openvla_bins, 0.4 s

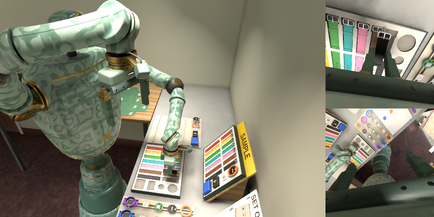R -87 3 549, 3 85 53, -64 43 -64, 110. L 37 298 1031, 0 83 55, -16 55 -82, 21. Base. Camera 885, -1 -84 -55

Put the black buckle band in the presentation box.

128 128 128 128 128 128 255 126 152 127 128 128 128 26 128 128 128
